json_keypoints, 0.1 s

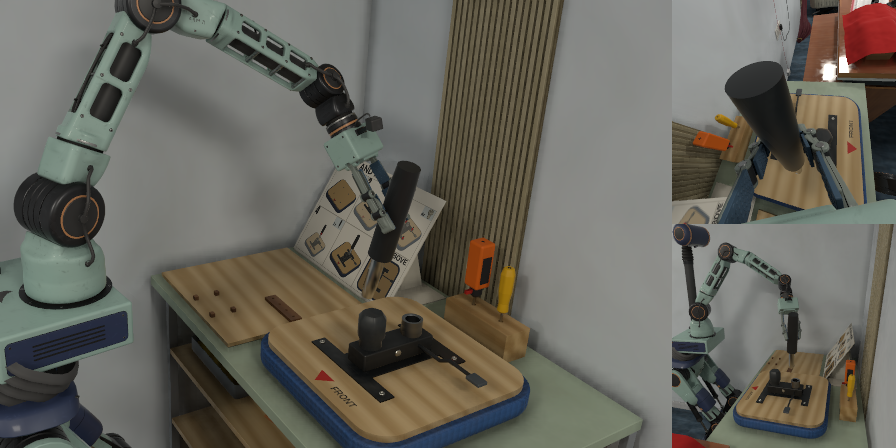R 578 -221 1048, 20 -58 -79, -96 -29 -4, 47. Base. Camera -390 -1142 1563, 62 69 -37, 76 -65 6
{"arm": {"points": [553.9, -151.6, 1143.1, 610.1, -211.4, 1049.4, 546.1, -230.5, 1047.1]}, "base": [0.0, 0.0, 0.000]}

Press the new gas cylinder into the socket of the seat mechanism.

{"arm": {"points": [563.5, -173.2, 1155.0, 619.8, -245.6, 1072.5, 565.9, -264.5, 1072.0]}, "base": [0.1, 0.0, 0.000]}
